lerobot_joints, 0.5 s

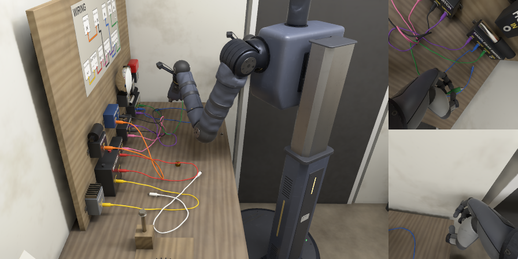R joints 64 34 -73 120 34 -93 129, 525 -59 215, 22 49 -84, 75 -64 -18, 11, tips 17 28 107, 17 66 108, 6 43 74, -10 41 66, -21 39 59. L joints 12 12 -1 117 17 -99 142, 544 225 147, 73 -50 -45, 17 -51 84, 0, tips 18 -38 106, 18 -60 107, 7 -45 63, -10 -43 56, -22 -42 51. Torso joints 754. Base. Camera -734 886 781, 74 -45 -51, -51 -86 1
{"right_j1.pos": 63.6, "right_j2.pos": 34.2, "right_j3.pos": -73.1, "right_j4.pos": 120.0, "right_j5.pos": 33.6, "right_j6.pos": -93.0, "right_j7.pos": 129.5, "right_grip.pos": 12, "right_thumb_x.pos": 17.1, "right_thumb_y.pos": 28.5, "right_thumb_z.pos": 106.7, "right_index_x.pos": 17.4, "right_index_y.pos": 65.8, "right_index_z.pos": 108.2, "right_middle_x.pos": 6.0, "right_middle_y.pos": 43.4, "right_middle_z.pos": 73.7, "right_ring_x.pos": -10.2, "right_ring_y.pos": 40.6, "right_ring_z.pos": 66.0, "right_little_x.pos": -21.4, "right_little_y.pos": 39.3, "right_little_z.pos": 59.4, "left_j1.pos": 11.9, "left_j2.pos": 12.0, "left_j3.pos": -1.5, "left_j4.pos": 117.4, "left_j5.pos": 16.8, "left_j6.pos": -98.8, "left_j7.pos": 142.4, "left_grip.pos": 0, "left_thumb_x.pos": 17.6, "left_thumb_y.pos": -38.2, "left_thumb_z.pos": 105.7, "left_index_x.pos": 18.3, "left_index_y.pos": -60.1, "left_index_z.pos": 107.3, "left_middle_x.pos": 6.5, "left_middle_y.pos": -44.7, "left_middle_z.pos": 62.7, "left_ring_x.pos": -9.9, "left_ring_y.pos": -42.5, "left_ring_z.pos": 56.0, "left_little_x.pos": -22.1, "left_little_y.pos": -41.6, "left_little_z.pos": 51.0, "t1.pos": 753.9, "forward.pos": 0.0, "left.pos": 0.0, "turn_left.pos": 0.0}

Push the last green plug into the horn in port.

{"right_j1.pos": 63.6, "right_j2.pos": 34.2, "right_j3.pos": -73.1, "right_j4.pos": 120.0, "right_j5.pos": 33.6, "right_j6.pos": -93.0, "right_j7.pos": 129.4, "right_grip.pos": 12, "right_thumb_x.pos": 17.1, "right_thumb_y.pos": 28.3, "right_thumb_z.pos": 106.6, "right_index_x.pos": 17.5, "right_index_y.pos": 65.1, "right_index_z.pos": 108.4, "right_middle_x.pos": 6.0, "right_middle_y.pos": 43.6, "right_middle_z.pos": 73.9, "right_ring_x.pos": -10.2, "right_ring_y.pos": 40.4, "right_ring_z.pos": 65.6, "right_little_x.pos": -21.2, "right_little_y.pos": 39.3, "right_little_z.pos": 59.2, "left_j1.pos": 17.2, "left_j2.pos": 11.2, "left_j3.pos": -1.2, "left_j4.pos": 113.3, "left_j5.pos": 7.0, "left_j6.pos": -99.6, "left_j7.pos": 159.1, "left_grip.pos": 0, "left_thumb_x.pos": 18.9, "left_thumb_y.pos": -47.6, "left_thumb_z.pos": 100.2, "left_index_x.pos": 20.2, "left_index_y.pos": -50.8, "left_index_z.pos": 102.3, "left_middle_x.pos": 6.5, "left_middle_y.pos": -44.8, "left_middle_z.pos": 62.7, "left_ring_x.pos": -10.0, "left_ring_y.pos": -42.3, "left_ring_z.pos": 56.1, "left_little_x.pos": -21.6, "left_little_y.pos": -41.2, "left_little_z.pos": 51.4, "t1.pos": 753.9, "forward.pos": 0.1, "left.pos": 0.0, "turn_left.pos": 0.0}
